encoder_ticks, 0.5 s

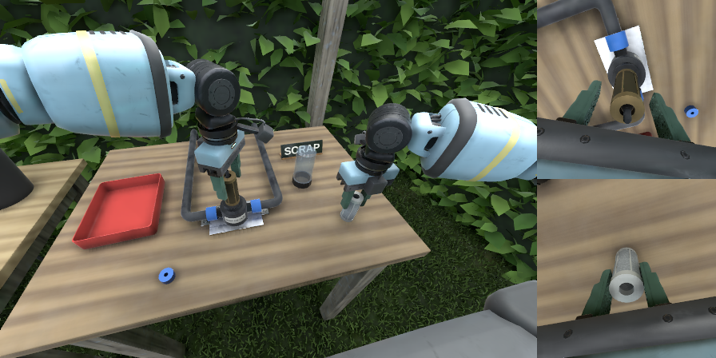R joints 118 60 -91 113 90 -89 -125, 468 -296 63, 0 0 -100, -3 -100 0, 35. L joints 141 7 -111 79 116 -78 126, 532 3 133, 0 0 -100, -87 49 0, 65. Torso joints 384. Base. Camera 203 -17 451, 70 -15 -69, -21 -98 0
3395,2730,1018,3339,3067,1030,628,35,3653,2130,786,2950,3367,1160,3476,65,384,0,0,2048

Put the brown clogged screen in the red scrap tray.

3395,2729,1018,3339,3067,1030,628,25,3653,2130,786,2951,3367,1161,3477,28,384,0,0,2048
